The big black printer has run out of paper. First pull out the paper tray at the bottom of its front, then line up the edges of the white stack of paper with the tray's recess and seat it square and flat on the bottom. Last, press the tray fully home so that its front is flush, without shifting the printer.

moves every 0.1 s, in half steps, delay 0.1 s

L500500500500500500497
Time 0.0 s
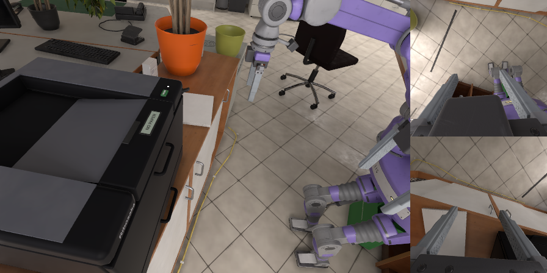C547 R545597394500600500492500400080e647545394 L585579298500600500508500600080e688520307

R494504505497506503500 L490508503505494503500
R482508513491514508495 L471518509511486509493
R473512520486520512500 L456526510516480513500
R469516526486524514492 L449530514520478515489
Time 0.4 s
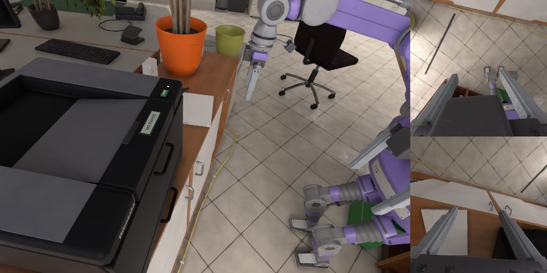C547 R542599396496600496485495401080e647545395 L581582299495600505501495600080e687520307

R468516524484524516500 L448532515521476516500
R468514524484524516497 L448532512520476517496
R468514527484526516500 L448532512520476517500
R466514525483526514497 L446530514521476516496
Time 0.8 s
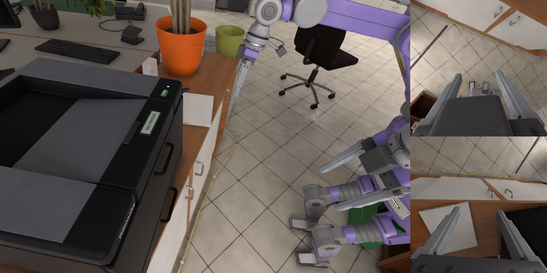C547 R535602401483598486468481407069e648544399 L569589302481596518485479596065e684521306

R466514525483526514500 L446530514521476516500
R466516525484524516497 L445530512518476516496
R468514527484524516500 L446530511518476516500
R466514528484526516497 L448530512521476516496
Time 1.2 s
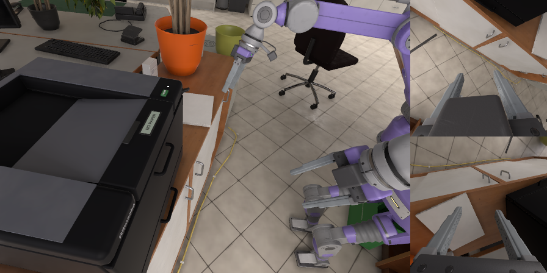C547 R527605407469593479454466418063e649544402 L557596305465590528471462588057e680522306

R466514528484526516500 L448530512521476516500
R466514528484526516497 L446530511520476517496
R466512528484524516500 L446528511520476517500
R468512527484524516497 L448528510520476517496
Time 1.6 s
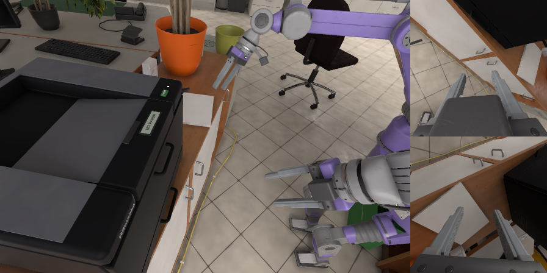C547 R520608413454585476444450434057e650543405 L545602307449579533462444574049e676523305

R468514530483526514500 L448528510521476516500
R466514528485526513497 L448528510520476515496
R466514528486524514500 L447528508518476516500
R468512530484524516500 L447528508520476517496
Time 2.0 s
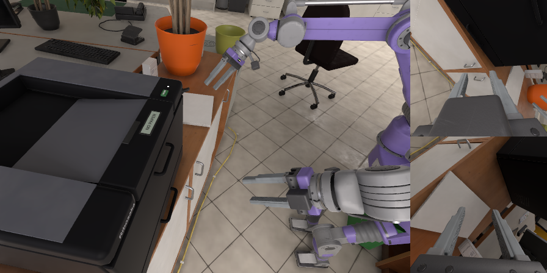C547 R512611420440576476439437452051e649545407 L533609310434567534457429556041e669525304

R469512531484526516500 L448528510521476516500
R468514530484526516495 L450528508521476516496
R468514530484526516500 L448530507518476516500
R469512531484526516497 L448530507518476516496
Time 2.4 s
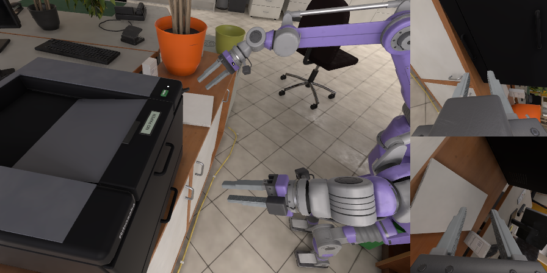C547 R505614426427566480440425473046e647547409 L521615311420552530459416536033e660530304

R469512531483524514500 L448528507521474516500
R469512531485524513497 L448528507521474516497
R470512530486524514500 L450528505518476516500
R471512527486524514500 L454526504517478514500
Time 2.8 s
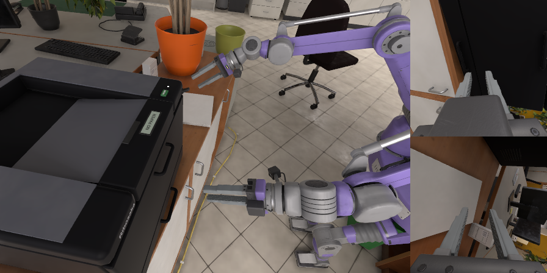C547 R498617433418555488445417494040e644551411 L510622313410538520465408515026e649537304

R480508519491518511500 L469518503513484510500
R492504509 L487508503
hold
R502498499500500500500
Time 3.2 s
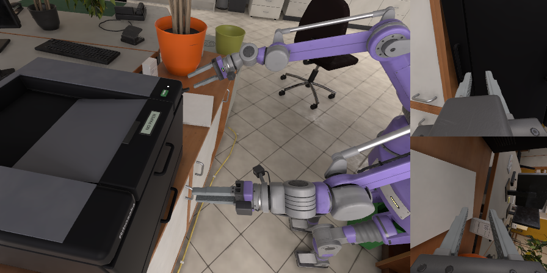C547 R495619437413550493450413504040e642553411 L504625313406531514469405505026e642543306

hold
R500506500 L499506498
R500522500e500520500 L502520499e500520500
R500538500e500538500 L502536499e503536500
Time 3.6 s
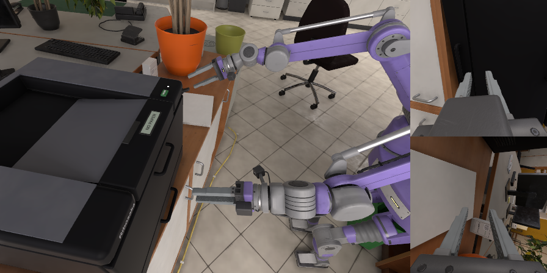C547 R495620437413550493450413504040e642554411 L504626313406531514469405505026e642543306

R500546500e500546500 L500546500e500546500
R500548500e498544501 L500548500e496546501
R498546501e500544500 L498546501e497544500
R500536500e502540499 L498536501e503540500
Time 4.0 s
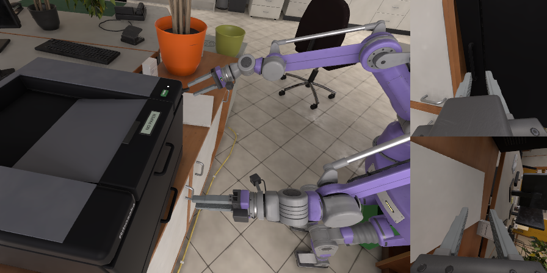C547 R495631437413550493450413504040e642563411 L504637313406531514469405505026e641552306

R500520500e504530499 L500522500e508528501
L500506500
hold
R500500500
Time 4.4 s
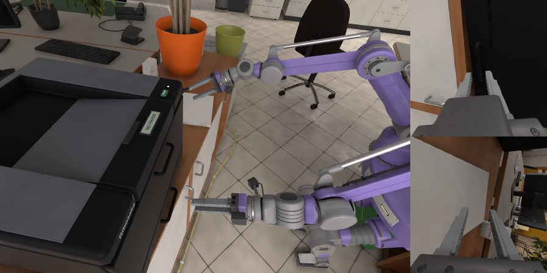C547 R495634437413550493450413504040e642569411 L504640313406531514469405505026e642558306

hold
hold
R500518500 L471510503
R500536500 L443518506501500502500
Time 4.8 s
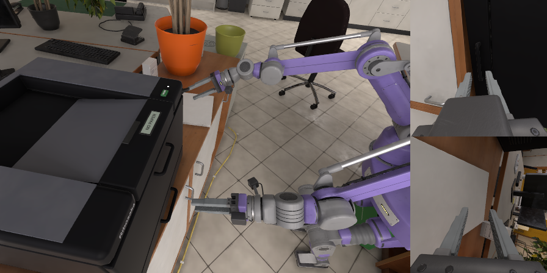C547 R495634437413550493450413504040e642569411 L504640313406531514469405505026e642558306

R499540498 L437520506
R499532498 L447516505
R502526499 L458512506
R500522500 L468510506
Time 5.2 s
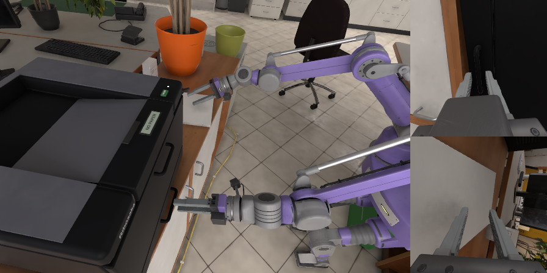C547 R495642436413549493450413504040e640572412 L491644315406531514470405504026e634567306

R500514500 L484506503
L496502501
hold
L500500500500500500474
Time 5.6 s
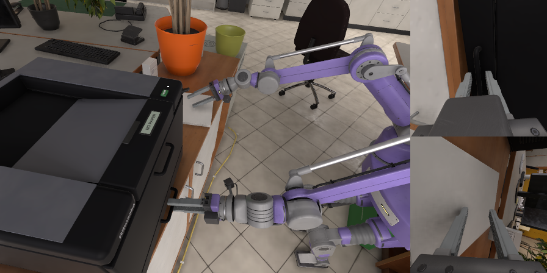C547 R495644436413549493450413504040e640573412 L487645315406530514470405504026e632570307

hold
hold
hold
R500502500 L504500499
R500510500 L522500498
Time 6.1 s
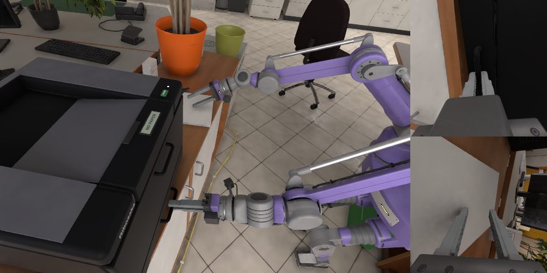C547 R495644436413550493450413504040e640573412 L487645315406531514470405504010e632571307

R503518500 L542500494
R517518499 L565500490
R536516496 L579500489
R553516495 L591500487
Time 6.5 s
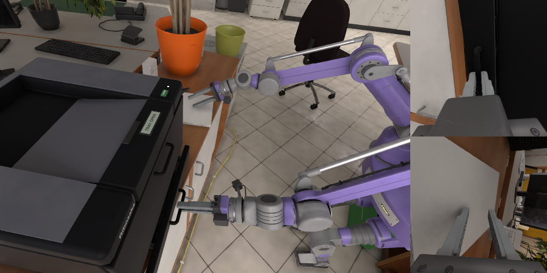C547 R496645436413548493451413504036e640572412 L496645314406530514470405504010e635566306

R560516494 L597500484
R569516495 L599500485
R570516493 L599500485
R562516493 L599500485
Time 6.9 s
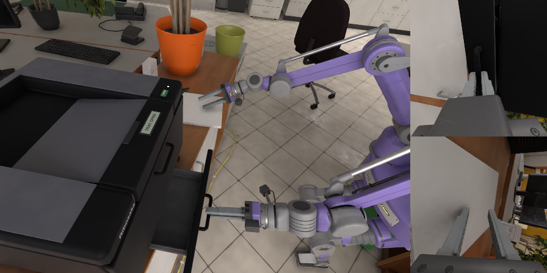C547 R508645436412547494452412504036e646564411 L517645311406530514470405504010e644556305

R553512495 L599500485
R541498497499498498500 L599502485
R533482499500498503500 L598502486
R544474500501500510500 L591502487
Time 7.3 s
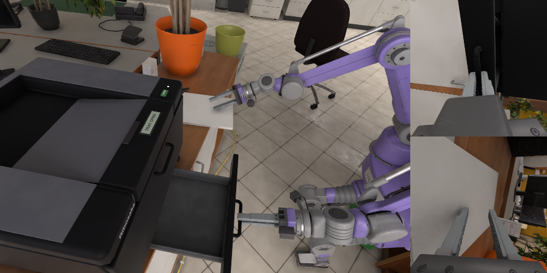C547 R520645434412547493453412504039e652558409 L539645307406530514470405504010e653549304

R565478500500500516500 L582502489
R579486501502500522500 L568502490
R583494503503500526500 L552502493
R578506503502500527500 L539502496
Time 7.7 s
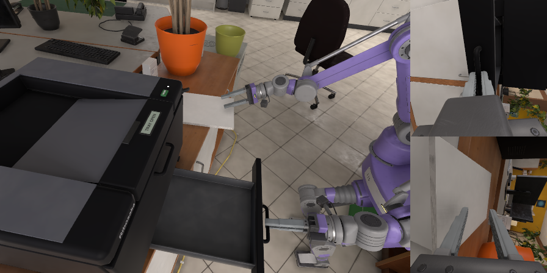C547 R533640435407536494464407503040e659552408 L557645305406530514470405504010e660545304

R569516505502500530500 L529502497
R552534503502500530500 L516502500
R535550502503500529500
R518554500502500524500
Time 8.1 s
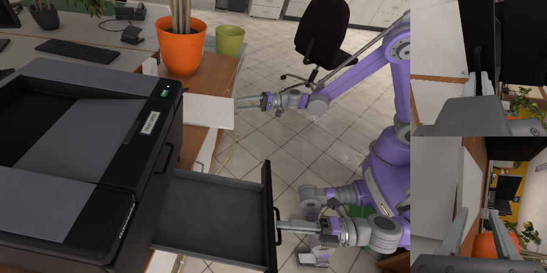C547 R548644435401514494486401502040e655556413 L563645304406530514470405504010e661544303

R507546499501500517500
R502528499501500510500
hold
hold
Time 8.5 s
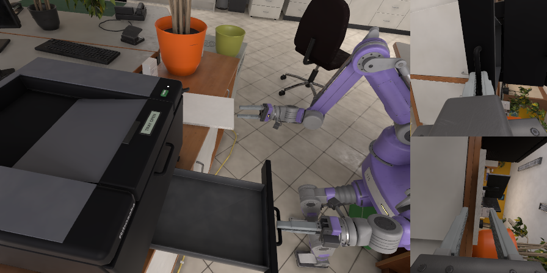C547 R551653435400500495500400500040e644571419 L563645304406530514470405504010e662544303

hold
R471500503
R443500506
R437502506
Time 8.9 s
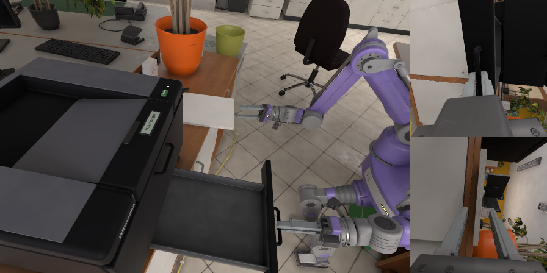C547 R548653435400500494500400500040e643571419 L563645304406530514470405504010e662544303

R444502505
R454500504
R466500503
R481500503
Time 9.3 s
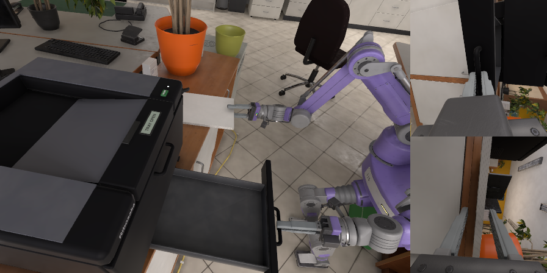C547 R536654436400500494500400500040e641573418 L563645304406530514470405504010e662544303

hold
hold
R501500502500500500460
hold
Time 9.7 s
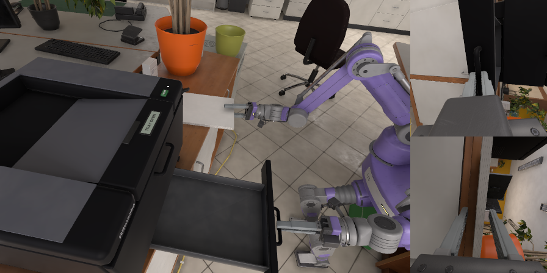C547 R533654437400500494500400500040e641574417 L563645304406530514470405504010e662544303

R500500500
hold
hold
hold
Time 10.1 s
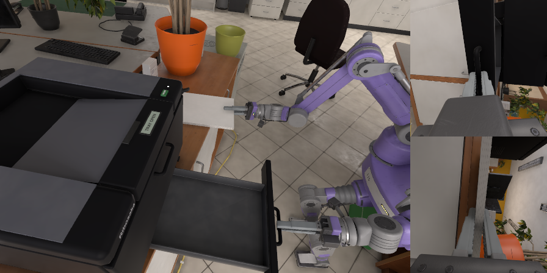C547 R533653437400500494500400500012e641574417 L563645304406530514470405504010e662544303

R500498500
R503480497501500494500
R507454496498500488500
R515432487498500486500
R524418475500500487500
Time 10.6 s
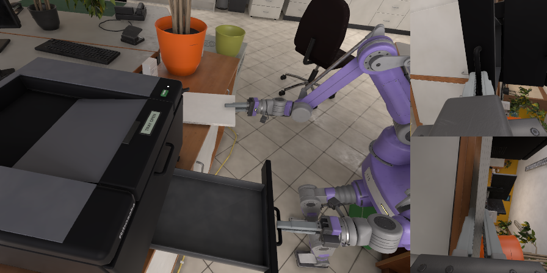C547 R534647436401509494491400501012e645567415 L563645304406530514470405504010e662544303

R529414460498500488500
R536416449497500487500
R538418445497500487500
R536420444497500487500
